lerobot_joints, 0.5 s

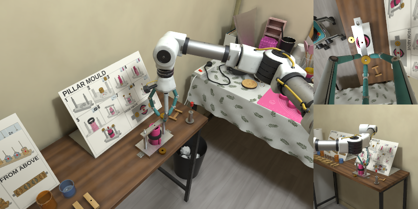R joints 85 64 -77 78 -95 95 -109, 568 -426 127, 0 0 -100, 53 -85 0, 35, tips 0 -24 199, 21 12 199, -21 12 200. Torso joints 341. Base. Camera 279 223 798, 34 -68 -65, -90 -45 0
{"j1.pos": 84.7, "j2.pos": 64.4, "j3.pos": -76.6, "j4.pos": 78.3, "j5.pos": -94.9, "j6.pos": 95.3, "j7.pos": -109.1, "grip.pos": 20, "thumb_x.pos": 0.0, "thumb_y.pos": -24.1, "thumb_z.pos": 199.5, "index_x.pos": 20.5, "index_y.pos": 11.5, "index_z.pos": 199.3, "middle_x.pos": -21.0, "middle_y.pos": 11.6, "middle_z.pos": 199.9, "t1.pos": 340.6, "forward.pos": 0.0, "left.pos": 0.0, "turn_left.pos": 0.0}

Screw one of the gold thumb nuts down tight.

{"j1.pos": 84.4, "j2.pos": 64.5, "j3.pos": -76.1, "j4.pos": 78.3, "j5.pos": -95.0, "j6.pos": 95.5, "j7.pos": -163.9, "grip.pos": 20, "thumb_x.pos": 0.0, "thumb_y.pos": -24.1, "thumb_z.pos": 199.5, "index_x.pos": 20.6, "index_y.pos": 11.5, "index_z.pos": 199.2, "middle_x.pos": -20.3, "middle_y.pos": 11.1, "middle_z.pos": 199.8, "t1.pos": 340.6, "forward.pos": 0.0, "left.pos": 0.1, "turn_left.pos": 0.0}
